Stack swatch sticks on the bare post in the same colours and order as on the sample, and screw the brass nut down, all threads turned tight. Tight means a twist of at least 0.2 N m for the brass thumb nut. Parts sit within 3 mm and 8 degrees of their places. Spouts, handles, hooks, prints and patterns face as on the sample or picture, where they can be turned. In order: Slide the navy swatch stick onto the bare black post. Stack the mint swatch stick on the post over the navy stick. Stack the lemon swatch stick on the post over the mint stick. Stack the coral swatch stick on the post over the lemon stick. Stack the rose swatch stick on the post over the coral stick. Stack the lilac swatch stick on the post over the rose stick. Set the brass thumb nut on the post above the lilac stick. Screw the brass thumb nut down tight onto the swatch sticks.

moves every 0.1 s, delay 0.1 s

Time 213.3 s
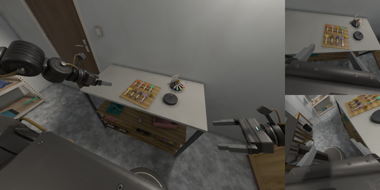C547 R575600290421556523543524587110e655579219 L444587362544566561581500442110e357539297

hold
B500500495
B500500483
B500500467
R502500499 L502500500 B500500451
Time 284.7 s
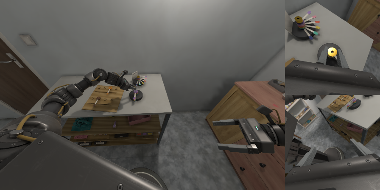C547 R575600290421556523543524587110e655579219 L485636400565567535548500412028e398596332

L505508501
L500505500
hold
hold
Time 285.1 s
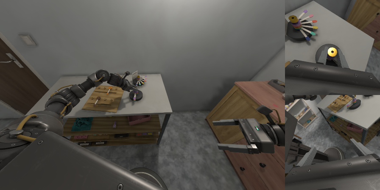C547 R575600290421556523543524587110e655579219 L487638400566567534546500411028e399597332

hold
L500500499
L500502499
L500503500
L500504500
L500504500e502505498
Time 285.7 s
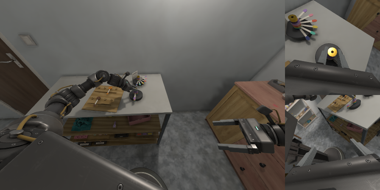C547 R575600290421556523543524587110e655579219 L487639400566567534546500411028e399597332

L500504500
L500504500
L500504500
L500504499
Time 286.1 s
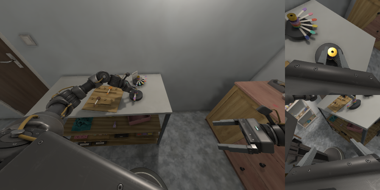C547 R575600290421556523543524587110e655579219 L487641400566567534546500411028e400599331

L500500500
hold
hold
hold
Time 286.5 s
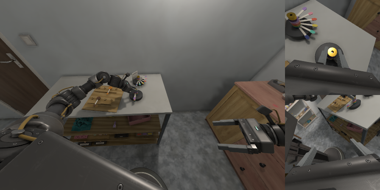C547 R575600290421556523543524587110e655579219 L487641400566567534546500411028e400599331

hold
hold
L500500500500500500510
L500500500500500500509
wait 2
L500499500499500501500
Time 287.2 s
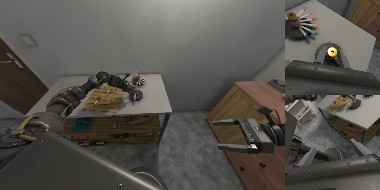C547 R575600290421556523543524587110e655579219 L487641400566567534546500411037e400599331

L500499500496498507500
L500498500493496513500
L500498500491494518500
L500500500489494519500
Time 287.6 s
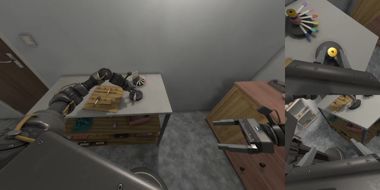C547 R575600290421556523543524587110e655579219 L487641400554578531550500414037e406594337

L499501499489494518500e535472525
L499502499488494518500e536465524
L498502499488493518500e538460523
L498501499488494517500e543460521
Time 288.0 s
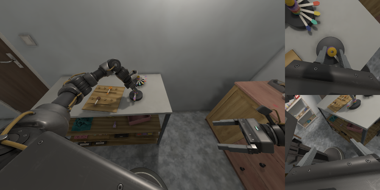C547 R575600290421556523543524587110e655579219 L486642400531593521558499418037e420582346

L498501499488494517500e548463517
L499501499487494517500e555463512
L499502498487494517500
L498500499488489515500e565466502
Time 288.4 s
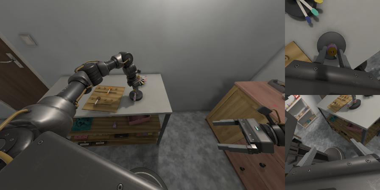C547 R575600290421556523543524587110e655579219 L486642399509599506564499423037e440567352

L499499500492471509500e545472499
L499498501497452504500e520480499
L498500499499442501500e503487499
L497501500500439500500e499489501
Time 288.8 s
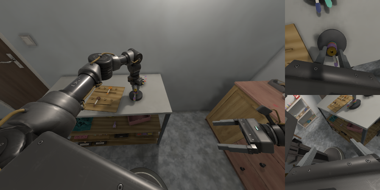C547 R575601290420556523542524587110e655579219 L485642400500600500594500467037e451559352

L498501500500439500500e499489501
L500501500500438500500e499489501
L501500499500439500500e499493500
L500499500500438500500e500497501
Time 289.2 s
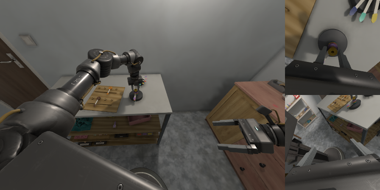C547 R575601290421556523543524587110e655579219 L485642399500600500588500547037e451555352

L500499500500438500500e500499501
L499501500500438500500e500499499
L500501500500439500500
L500499500500439500500e499499501
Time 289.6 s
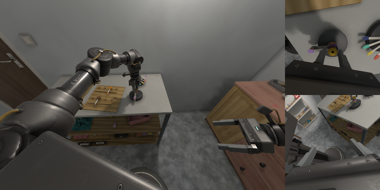C547 R575601290421556523543524587110e655579219 L485642400500600500525500597037e451555352

L500500499500439500500e499499500
L500499499500439500500e499498499
L499499500500439500500e500500501
L499500500500439500500e500500499
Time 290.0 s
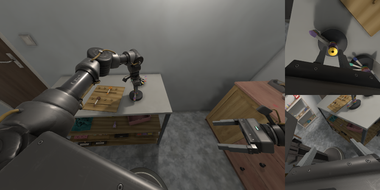C547 R575601290421556523543524587110e655579219 L485642399500600500446500584037e451555352

L500500500500439500500e500500501
L500501500500439500500e500501501
L500500500500438500500e500501501
L500499500500443500494
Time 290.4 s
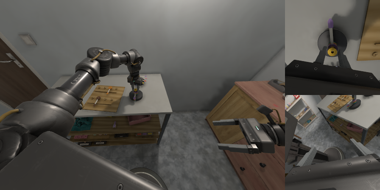C547 R575600290421556523543524587110e655579219 L485642399500600500402500518037e451554352

L500500500500462500500
L500500500500482500500
L500500500500494500494
hold
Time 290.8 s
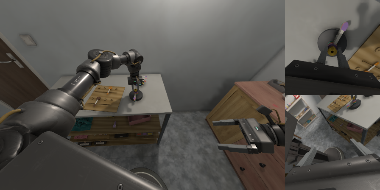C547 R575600290421556523543524587110e655579219 L485642400500600500402500482028e451556352

L500500500500500500494
hold
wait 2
L500500500500523500500
L500501500500547500500
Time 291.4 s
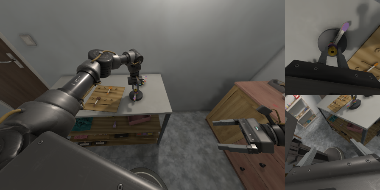C547 R575600290421556523543524587110e655579219 L485642400500600500400500491028e452556352

L500501500500560500500e501487499
L500501500500562500500
L500501500500561500500
L500501500500562500500
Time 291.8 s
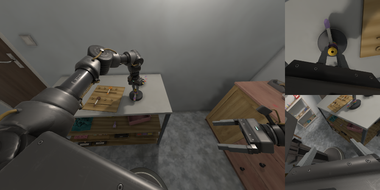C547 R575601290421556523543524587110e655579219 L485642400500600500425500567028e452551352

L500501500500562500500e500495500
L500501500500562500500e500498500
L500501500500562500500e500500500
L500501500500562500500e500502500
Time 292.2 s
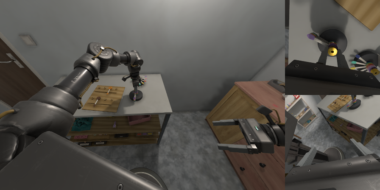C547 R575601290421556523543524587110e655579219 L485642400500600500499500600028e452550352

L500501500500562500500e500502500
L500501500500562500500e500500500
L500500500500562500500e500501500
L500500500500562500500
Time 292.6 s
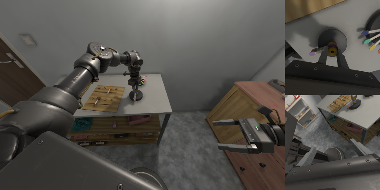C547 R575600290421556523543524587110e655579219 L485642400500600500573500568028e452550352

L500500500500562500500e499500501
L500500500500562500500e501501500
L500500500500562500500e499503501
L500500500500562500500e501501500
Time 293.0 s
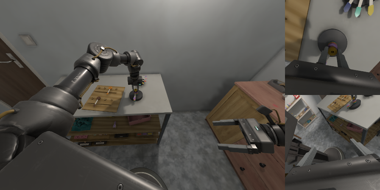C547 R575600290421556523543524587110e655579219 L485642400500600500600500492028e452550352

L500500500500563500500e501499500
L500500500500562500500e500499501
L500500500500561500500e499499501
L500500500500561500500e499500501
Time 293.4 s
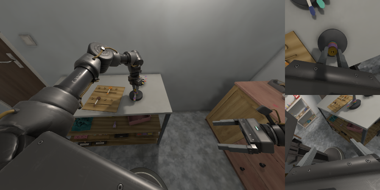C547 R575600290421556523543524587110e655579219 L485642400500600500560500420028e452550352

L500500500500562500500e499499501
L500500500500562500500e499501501
L500500500500562500500
L500500500500558500510
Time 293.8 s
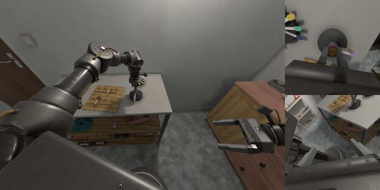C547 R575600290421556523543524587110e655579219 L485642400500600500481500402028e453549352

L500500500500541500508
L500500500500517500500
L500500500500483500500
L499500500500456500500
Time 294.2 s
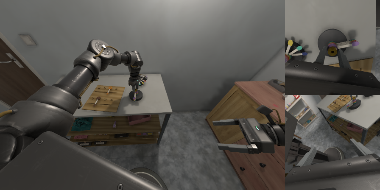C547 R575600290421556523543524587110e655579219 L485642400500600500455500411036e453548351

L499500500500441500500
L499500500500438500500
L500500499500439500500
L500500499500438500500
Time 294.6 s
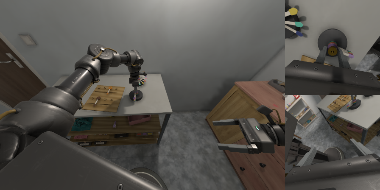C547 R575600290421556523543524587110e655579219 L485642399500600500533500406036e452552352

L500500500500438500500
L500500500500438500500e500503500
L500500500500439500500
L500500500500439500500e499499500
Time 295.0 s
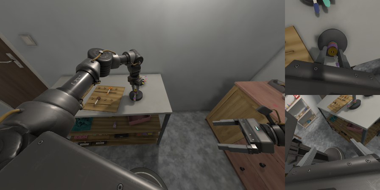C547 R575601290421556523543524587110e655579219 L485643400500600500592500461036e451556352

L499500499500438500500e500500500
Re500500500 L500499500500438501500e501497500
L500499500500438500500e500498501
L500502499500438500500
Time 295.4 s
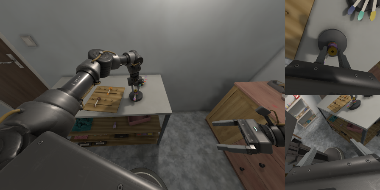C547 R575601290421556523542524587110e655579219 L485643399500600500591500542036e451556352

L500498501500438500500e500500501
L499501500500438500500e500499501
L500499500500439500500e499497500
L500499499500438500500e499499500
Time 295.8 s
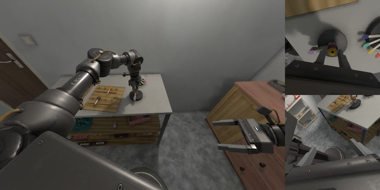C547 R575601290421556523543524587110e655579219 L485643400500600500530500595036e451555352

L500501499500438500500e500501499
L500499500500438500500e500500500
L500500500500438500500e501500500
L500500500500438500500e501500501
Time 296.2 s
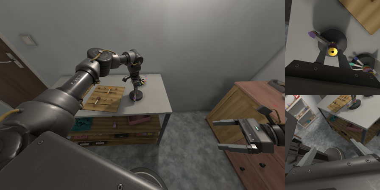C547 R575600290421556523543524587110e655579219 L485642399500600500449500586036e451555352

L500500500500438500500e501501500
L500500500500438500500e501500501
L500500500500438500500
L500500500500442500494
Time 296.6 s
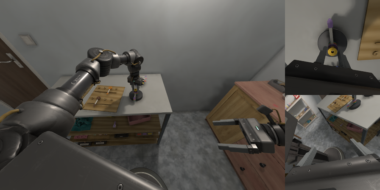C547 R575600290421556523543524587110e655578219 L485642399499600500402499520036e451555352

L500499500500459499500
L499500500500479499500
L499500500500494500494
L500500499500499500494
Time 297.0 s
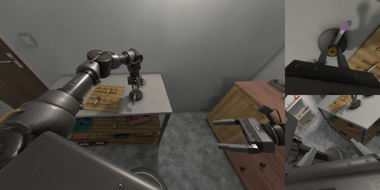C547 R575600290421556523543524587110e655578219 L485642400500600500402500482028e451557352

hold
L500500500500500500494
hold
hold
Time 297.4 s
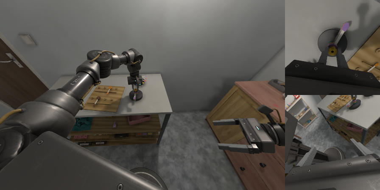C547 R575600290421556523543524587110e655578219 L485642400500600500402500482027e451557352

hold
L500500499500523500500e500493501
L500500499500547500500
L500500499500561500500
L500500499500562500500
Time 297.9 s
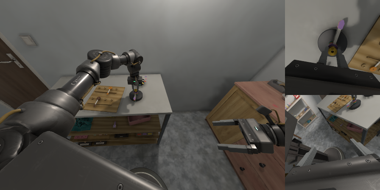C547 R575601290421556523543524587110e655579219 L485643399500600500402500521027e451556352

L500500499500562500500e501487499
L500500499500562500500
L500500499500562500500
L500500499500561501500e502496500
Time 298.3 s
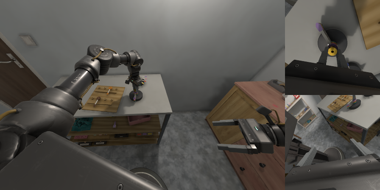C547 R575600290421556523543524587110e655579219 L485642400500600500450500587027e452550352

L500500499500562500500e500500500
L500500500500562500500e501500500
L500500500500562500500e500500501
L500500500500561500500e500500501
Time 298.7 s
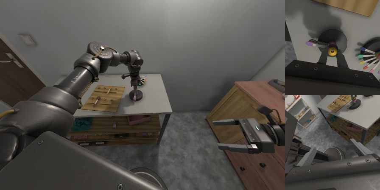C547 R575600290421556523543524587110e655578219 L485642399500600500530500595027e452550352

L500500500500562500500e499501501
L500500500500562500500e499501501
L500500500500563500500
L500500500500562500500e499499501
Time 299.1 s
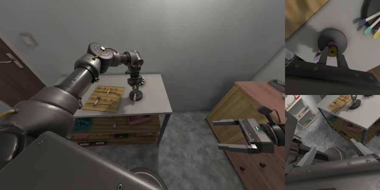C547 R575600290421556523543524587110e655579219 L485642399500600500591500542027e452550351

L500500500500562500500e499501501
L500500500500562500500e498502501
L500500500500563500500e499501501
L500500500500562500500e499501501
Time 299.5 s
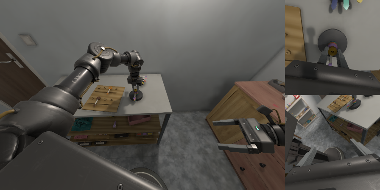C547 R575600290421556523543524587110e655579219 L485642400500600500592500461027e452550352

L500500500500562500500
L500500499500562500500e499499500
L500500499500562500500e498502500
L500500499500562500500
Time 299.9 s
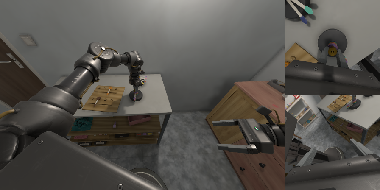C547 R575601290421556523543524587110e655579219 L485643400500600500533500406027e452550352

L500500500500562500500e500497500
L500500500500558500510
L500500499500541500509
L500500499500517500500
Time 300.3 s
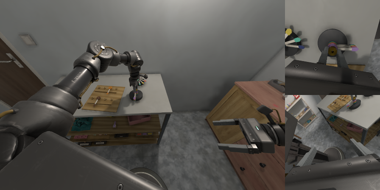C547 R575600290421556523543524587110e655579219 L485642400500600500455500411033e452548351

L499500500500483500500
L499500501500456500500
L499500500500441500500
L500500500500438500500
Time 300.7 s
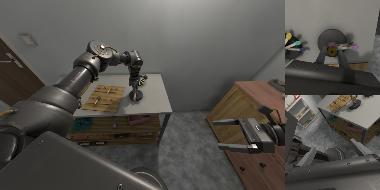C547 R575600290421556523543524587110e655579219 L485642400500600500481500402036e452550352

L500500500500438500500
L500500500500439500500
L500500500500438500500e500507501
L499500500500438500500e500501499
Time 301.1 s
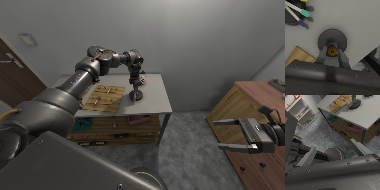C547 R575600290421556523543524587110e655579219 L485642400500600500561500420036e451555352

L499500500500439500500
L500500499500439500500e499501501
L500500500500438500500e500500500
L500500500500438500500e500498499
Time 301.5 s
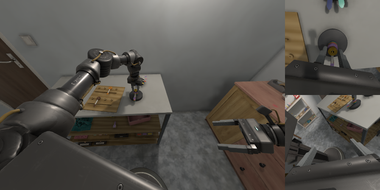C547 R575600290421556523543524587110e655579219 L485643399500600500600500491036e451555352

L500499500500438500500e500499501
L500500499500438500500e499500501
L500500500500439500500e500501500
L500500500500438500500e500500500
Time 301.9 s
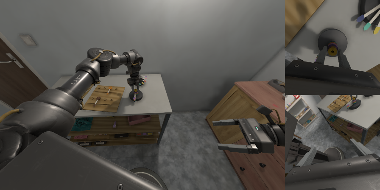C547 R575600290421556523543524587110e655579219 L485642399500600500573500568036e451555352

L500499500500438500500e500500501
L500500500500438500500e501500501
L499500500500438500500e500500500
L500500500500438500500e501499500
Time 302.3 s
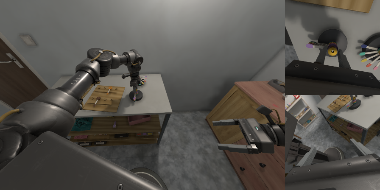C547 R575601290421556523542524587110e655579219 L485643400500600500499500600036e451555352

L500500500500438500500e501500501
L500500500500438500500e501501501
L500500499500438500500e500501499
L500500499500439500500e500500500
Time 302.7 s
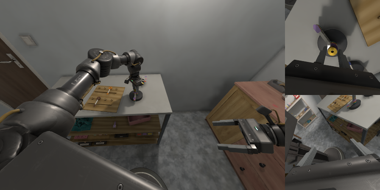C547 R575601290421556523543524587110e655579219 L485643400500600500425500566036e451556352

L500499500500439500500
L500500500500441499494e499505501
Re500501500 L500501500500458499500
L499500500500479500500
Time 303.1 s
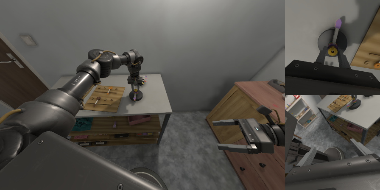C547 R575602290421556523543524587110e655579219 L485644399500600500400500493030e451558352

L499501499500494500494
L500498500
L500499500500500500500
hold
